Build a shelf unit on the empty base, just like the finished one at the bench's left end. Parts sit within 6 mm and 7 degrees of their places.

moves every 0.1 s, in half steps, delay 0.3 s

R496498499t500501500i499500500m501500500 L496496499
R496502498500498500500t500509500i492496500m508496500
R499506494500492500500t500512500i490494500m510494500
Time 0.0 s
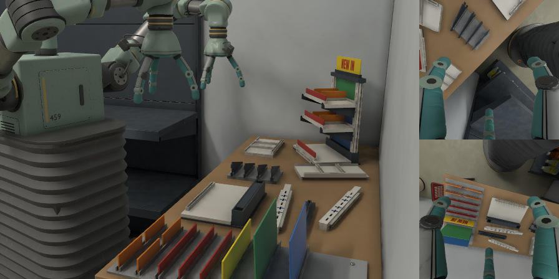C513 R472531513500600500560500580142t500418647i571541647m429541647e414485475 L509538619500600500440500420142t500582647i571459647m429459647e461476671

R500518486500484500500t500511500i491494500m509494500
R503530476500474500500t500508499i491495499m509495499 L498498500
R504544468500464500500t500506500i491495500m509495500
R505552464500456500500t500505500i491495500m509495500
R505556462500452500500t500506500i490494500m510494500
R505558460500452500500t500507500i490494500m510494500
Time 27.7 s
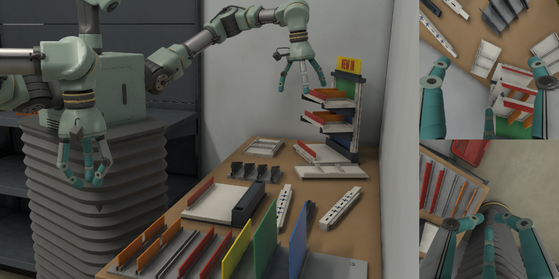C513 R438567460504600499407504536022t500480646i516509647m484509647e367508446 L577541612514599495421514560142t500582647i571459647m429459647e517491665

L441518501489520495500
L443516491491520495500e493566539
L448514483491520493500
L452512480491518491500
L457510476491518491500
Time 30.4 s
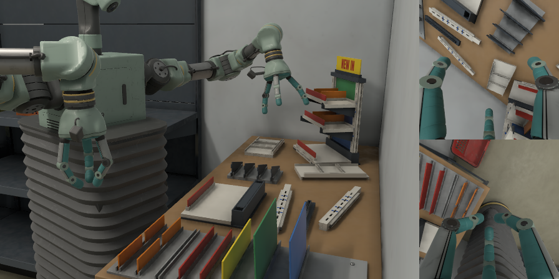C513 R438567460504600499407504536022t500480646i516509647m484509647e367508446 L564556605516592465435536567142t500582647i571459647m429459647e519532678

L564572397505490521500e569542370
L555560386510494517500e564526361
L545546383517496512500e561504353
L539530384522498505500e551486355
L534512391524498501500e540470362
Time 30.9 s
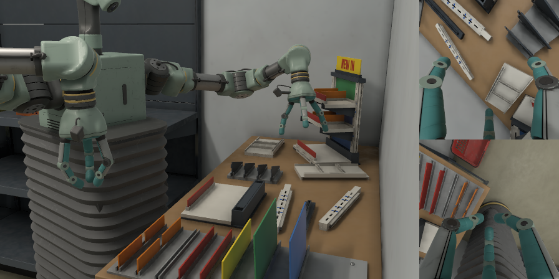C513 R439567460504600499407504536022t500480646i516509647m484509647e367507446 L579573590504593463422526557142t500582647i571459647m429459647e532546658

L529494403525498495500
L525482416525498493500
L521472432524498489500
L519470446520496488500
L515470462515496490500
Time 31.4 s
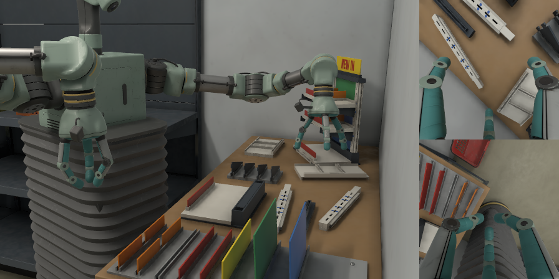C513 R439567460504600499407504536022t500480646i516509647m484509647e367507446 L588580567498597476420513558142t500582647i571459647m429459647e542543630

L509476475511498493500
L506484487507500495500
hold
L498496500
hold
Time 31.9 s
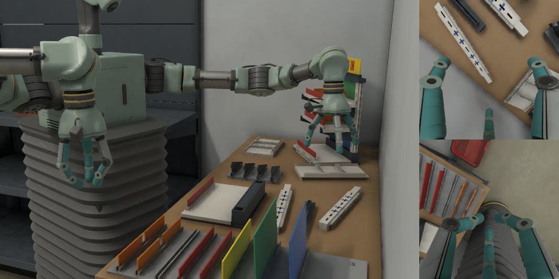C513 R438567460504600499407504536022t500480646i516509647m484509647e367507446 L593575556505599490419510558142t500582647i571459647m429459647e544535613

hold
hold
hold
B505494501
B515482501
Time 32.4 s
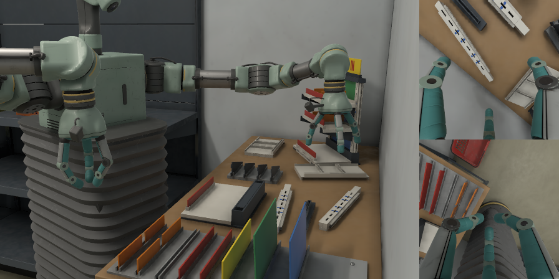C513 R438567460504600499407504536022t500480646i516509647m484509647e367507446 L593574555506599492420510559142t500582647i571459647m429459647e544534612

B526469503
B533462503
B533461503
B528467502
B518479502
hold
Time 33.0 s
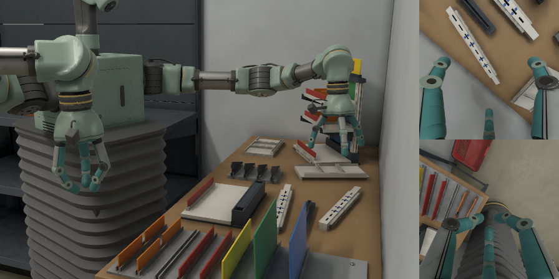C513 R439567448504600498406504535022t500480646i516509647m484509647e368508433 L593574544506599491419510558142t500582647i571459647m429459647e544534599

hold
hold
hold
hold
hold
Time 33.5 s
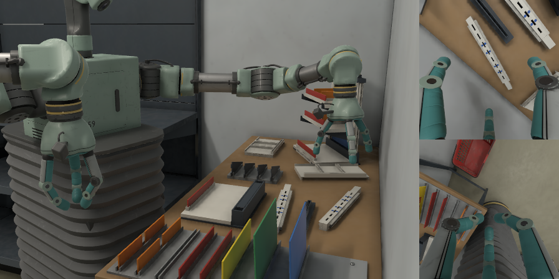C513 R439566436504600498406504534022t500480646i516509647m484509647e369507421 L593574533507599491419510558142t500582647i571459647m429459647e544534589

hold
hold
hold
hold
hold
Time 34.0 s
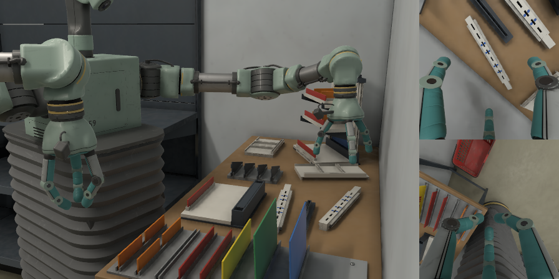C513 R440567435504600499406504535022t500480646i516509647m484509647e369507421 L593574532506599492419510558142t500582647i571459647m429459647e544534588

hold
L498510500502500500500t500497500i497502500m503502500
L500526500502500502500t500488500i490506500m510506500
L504556499505498505500t500488500i490506500m510506500
L507580495507498507500t500490500i490505500m510505500
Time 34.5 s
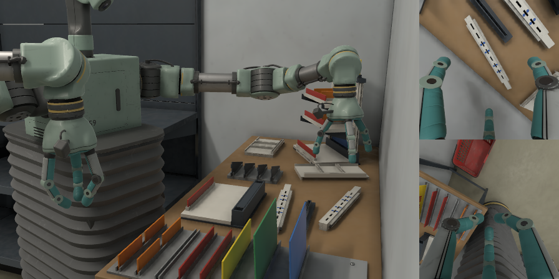C513 R440567435504600499406504535022t500480646i516509647m484509647e368507421 L593574532506599492419510558142t500582647i571459647m429459647e544534588

L507598491509498507500t500493500i491505500m509505500
L507600491511498507500t500494500i490506500m510506500
L505584493t500495500i491506500m510506500
L504560497506498503500t500494500i491506500m509506500e495516457
L502530500t500493500i490506500m510506500
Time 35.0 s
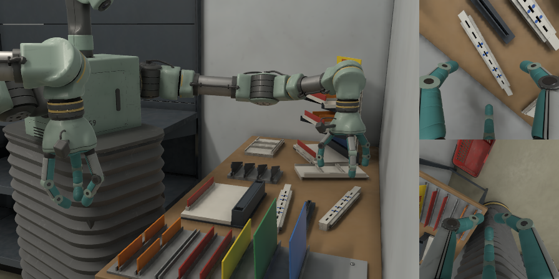C513 R440567435504600499406504535022t500480646i516509647m484509647e368507421 L594588531502600496418504558115t500567647i556467647m444467647e543541582

L500510502502500500500t500492500i490505500m509505500
Lt500492500i496502500m504502500
Lt500492500i496502500m504502500
Lt500492500
Lt500501499i496503499m504502499
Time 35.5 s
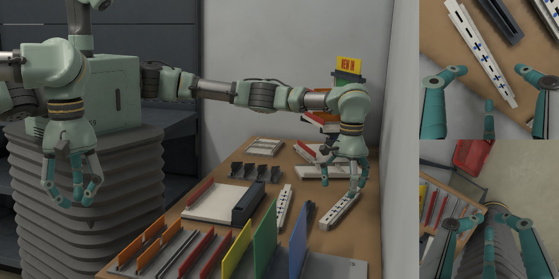C513 R440567435504600499406504535022t500480646i516509647m484509647e368507421 L595598531500600500418501557089t500558647i544475647m457475647e542543578

Lt500492499i485508497m515508497
Lt500497500i497502500m503502500
Lt500488499i491505498m510506498
Lt500500501i508496501m492496501
Lt500502500i507496501
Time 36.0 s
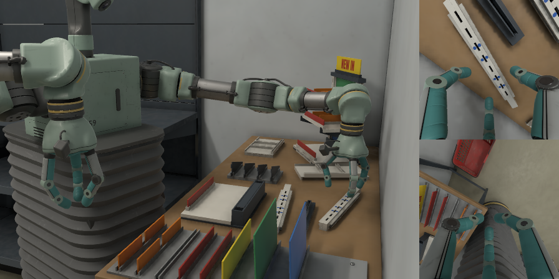C513 R440567435504600499406504535022t500480646i516509647m484509647e368507421 L595598531500600500418500557074t500550646i537479646m463479646e542543577

hold
Lt500502500
hold
hold
hold
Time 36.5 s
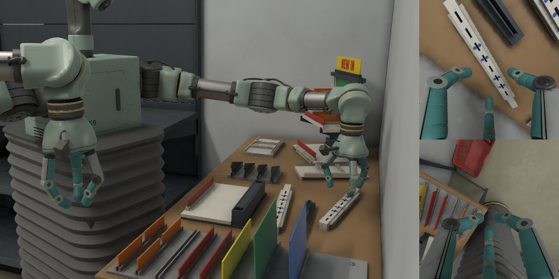C513 R440567435504600499406504535022t500480646i516509647m484509647e368507421 L595598530500600500418500557074t500546647i539478647m461478646e542543577

hold
L498510502
L498522502
L498542500
L498554500
L498560500
L498556502
L498540502
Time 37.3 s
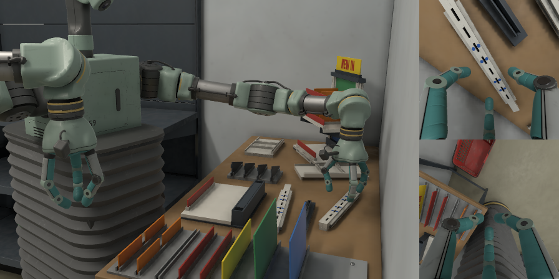C513 R440567435504600499406504534022t500480646i516509647m484509647e368507421 L596604530500600500418500557076t500546647i540477647m460477646e541546576

L496526501
L496512501
hold
hold
hold
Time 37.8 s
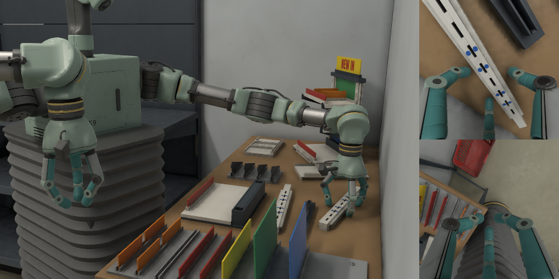C513 R440567435504600499406504534022t500480646i516509647m484509647e368507421 L596613530500600500418500557076t500546647i539477647m460477646e540551575

hold
Lt500491500i493504500m507504500
Lt500488500i490506500m510506500
Lt500488500i490506500m510506500
Lt500487500i490506500m510506500
Lt500487500i490506500m510506500
Lt500487500i490506500m510506500
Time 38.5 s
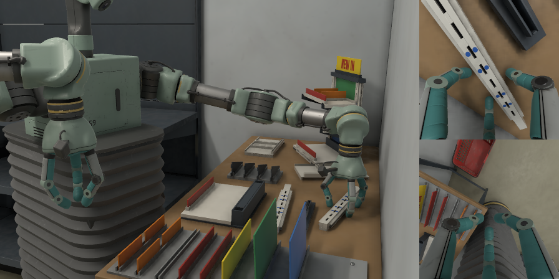C513 R439567435504600499406504535022t500480646i516509647m484509647e368507421 L595613530500600500418500557061t500538647i534480647m466481646e540551575

Lt500501499i490506500m510506500
Lt500490495i490507495m510507495
Lt500481491i481513489m519513489
Lt500472488i475516483m525516483
Li479516486m521516486
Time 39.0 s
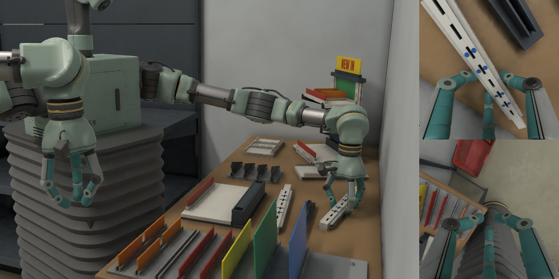C513 R439567435504600499406504534022t500480646i516509647m484509647e369507421 L595612530500600500418500557042t500530648i524484648m476484648e540551575

Lt500472489
L498496502i491514493m509514493
L498488502t500473488
L498476502
L498458502
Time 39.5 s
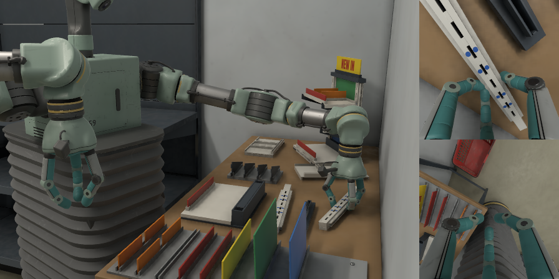C513 R440567435504600499406504535022t500480646i516509647m484509647e369507421 L595613530500600500418500557023t500530647i507487639m494487640e540551575

L498440502
L498424502
L498410502
L498396502
L498384502
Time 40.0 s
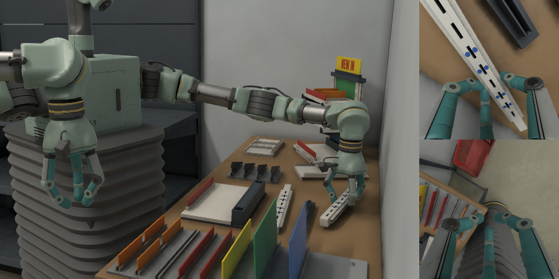C513 R440567435504600499406504535022t500480646i516509647m484509647e368507421 L595608530500600500418500557023t500529647i507486640m494487640e541548576

L496372501
L496370501
L496374501
L496392501
L496418501
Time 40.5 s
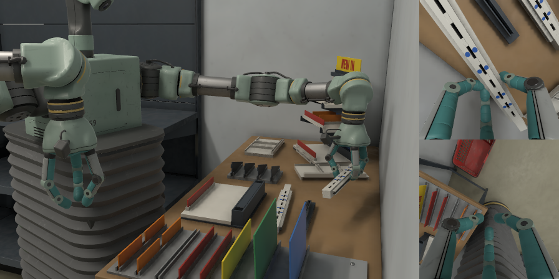C513 R440567435504600499406504535022t500480646i516509647m484509647e368507421 L596588530500600500418500557023t500529647i507486640m494487640e543536577

L496448501
L498474502
L498488502
hold
hold
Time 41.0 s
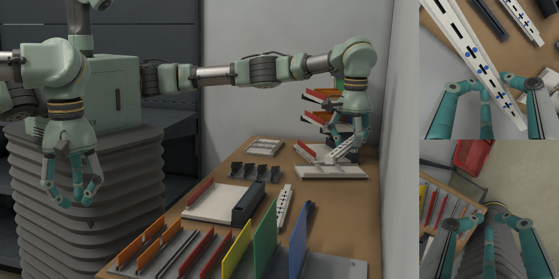C513 R440567435504600499406504535022t500480646i516509647m484509647e368507421 L596567530500600500418500557023t500529647i506486640m494487640e542523574

R498496502
R498490502e504494499 L496490501e497488490
R498478502e504482499 L496478501e497476490
R498462502e504466499 L496460501e497460490
R498448502e506452499 L496444503e498450488
R498436502e506442501 L496432503e496440485
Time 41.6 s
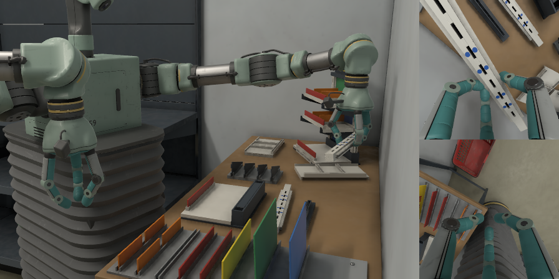C513 R440566436504600499406504534022t500480646i516509647m484509647e368507421 L596566530500600500418500557023t500529647i506486640m494487640e542521574

R498434502e506440501 L496432503e496438483
R498438502e506444501 L496436501e496442483
R498442500e506446499 L496442501e496446485
R498444500e506446499 L496444501e498446486
R498444500e506446499 L496444501e498446488
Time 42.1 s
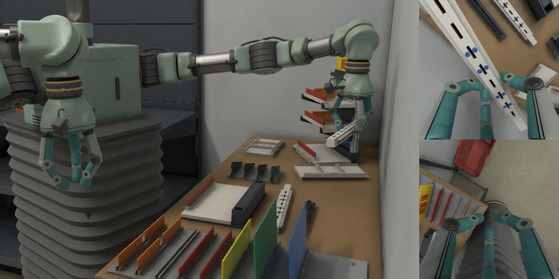C513 R440555436504600499406504534022t500480646i516509647m484509647e368495421 L596555530500600500418500557023t500529647i506486640m494487640e541509574

R498444502e506446499 L496442503e498446488
R498444502e506448499 L496442503e498446488
R498446502e506448499 L496444503e498448488
R498446502e506448499 L496446501e498448486
R498446502e506446499 L496444501e498446486
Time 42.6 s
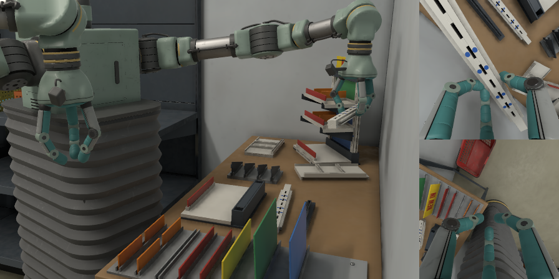C513 R440545435504600499406504535022t500480646i516509647m484509647e368486421 L596545530500600500418500557023t500529647i506486640m494487640e541501574

R498444502e506446499 L496444501e498446486
R498448502e506448499 L496446503e498448488
R498458502e506456497 L496456503e499456490
R498476502e506472497 L496474503e499474490
hold
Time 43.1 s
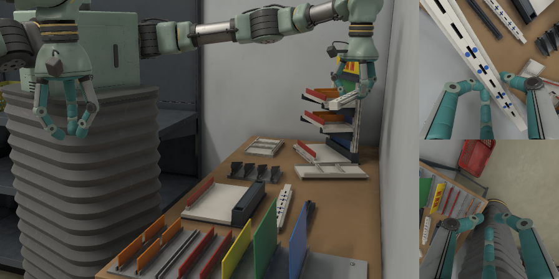C513 R440533435504600499406504535022t500480646i516509647m484509647e368473421 L596533530500600500418500557023t500529647i506486640m494487640e541487574

hold
hold
hold
hold
hold
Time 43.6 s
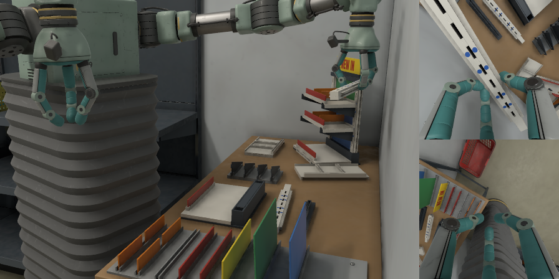C513 R440529435504600499406504535022t500480646i516509647m484509647e368470421 L596529530500600500418500557023t500529647i506486640m494487640e542484574

B500501502
B498503509
B496506521
B493510535
B491515548
B488519559
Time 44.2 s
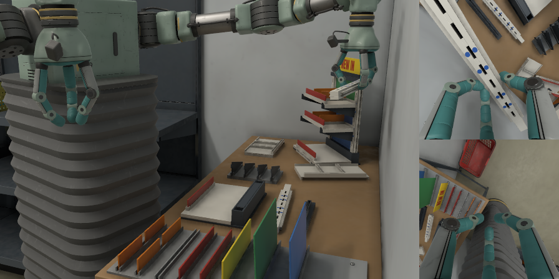C513 R441530436504600499406504533022t500480646i516509647m484509647e372470421 L596529533500600500417500556023t500529647i507486640m494487640e541484579

B486521569
B484523576
B483524581
B483525583
R496496501 B483524584
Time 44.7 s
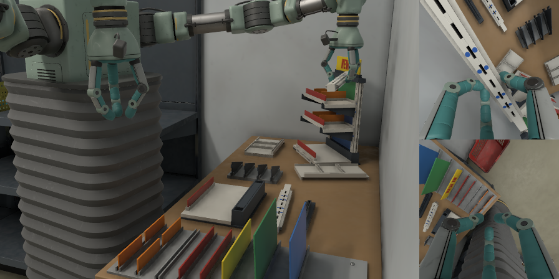C513 R464529455504600499401504515022t500480646i516509647m484509647e401470427 L598529579500600500408500539023t500529647i506486640m494487640e535484616

B483524583
B484523579
B485522572
B487519563
B489516553
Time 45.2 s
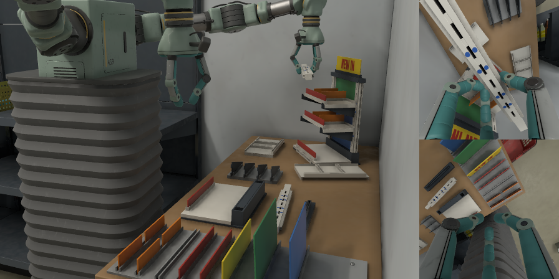C513 R489529485504600500401504489022t500480646i516509647m484509647e431470440 L587529640500600500401500515023t500529647i506486640m494487640e518484655

B492513541
B495509528
B498504515
hold
hold
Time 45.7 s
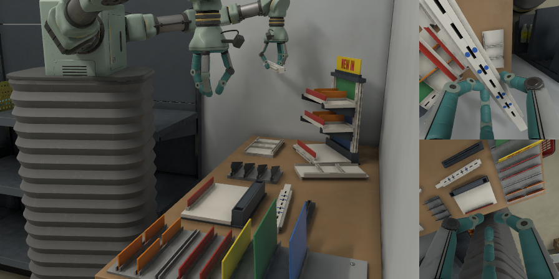C513 R502529516504600501405504468022t500480646i516509647m484509647e457470460 L565529688500600500400500493023t500529647i506486640m494487640e494484688

hold
hold
hold
hold
hold
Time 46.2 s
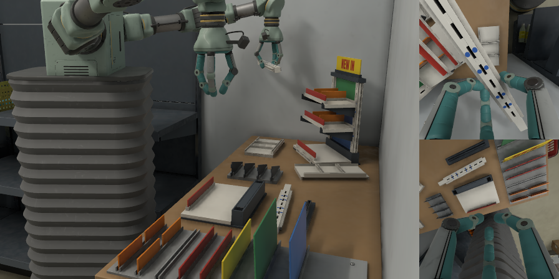C513 R504529517503600501406504467022t500480646i516509647m484509647e458470460 L563529690500600500400500491023t500529647i506486640m494487640e493484689

hold
hold
R498500498 L494498497
R496510499e506514503 L494510499e505512489
R496528499e506532503 L494526501e505530489
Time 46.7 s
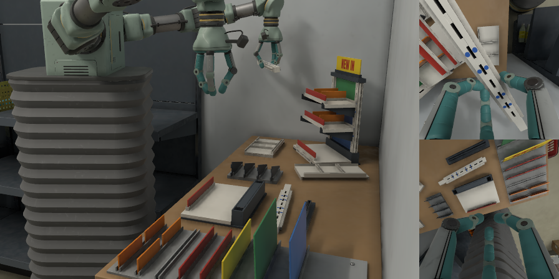C513 R504529518504600501406504466022t500480646i516509647m484509647e458470461 L563529690500600500400500491023t500529647i506486640m494487640e493484689

R496546501e506548503 L494546501e507548489
R498554500e506556503 L496554499e507556489
R498548500e506552503 L496548498e505552489
R498534500e503540504 L496530498e506538487
hold
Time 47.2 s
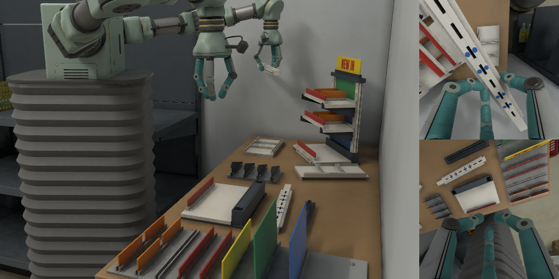C513 R503534517504600501406504466022t500480646i516509647m484509647e458476460 L563534690500600500400500491023t500529647i506486640m494487640e493491690

hold
L494494499
hold
hold
hold
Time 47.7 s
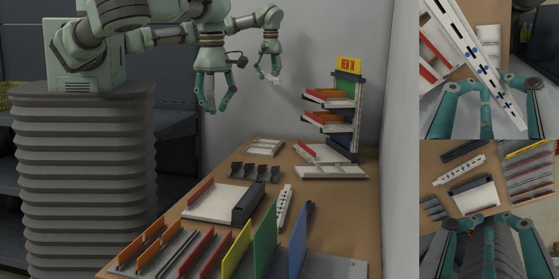C513 R504540517504600501406504466022t500480646i516509647m484509647e458481460 L563540690500600500400500491023t500529647i506486640m494487640e493496690

L482496500498502498500
L464492499495506493500
L436488500487512488500
L415484501482516484500
L393482502474520481500
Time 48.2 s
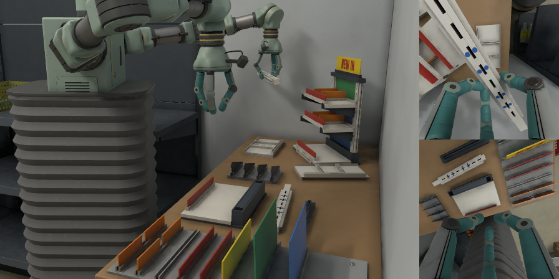C513 R504540517504600501406504466022t500480646i516509647m484509647e458481461 L563540690500600500400500492023t500529647i506486640m494487640e493496690

L377482500469522478500
L367484499465522477500
L366486495460520479500
L370492492458518481500
L377498486454516480500
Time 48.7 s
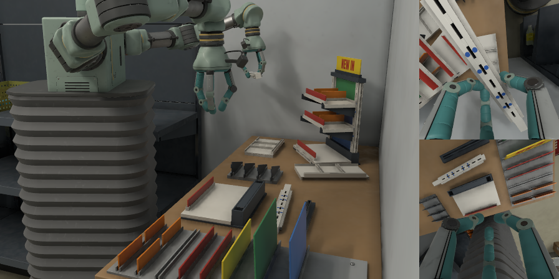C513 R503540518504600501406504466022t500480646i516509647m484509647e458481461 L544538690513598484401513503023t500529647i506486640m494487640e469506717

L383506481452512482500
L392512478452508482500
L401516471452504484500
L410520464452502484500
L421522458450500484500
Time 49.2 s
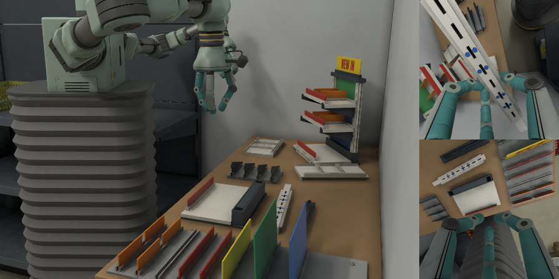C513 R504540518504600501406504466022t500480646i516509647m484509647e458481461 L519538687523586454405530508023t500529647i506486640m494487640e439513732

L431524455450496484500
L444528452450494484500
L452530450450492484500
L459534442452492484500
L466532435451490486500
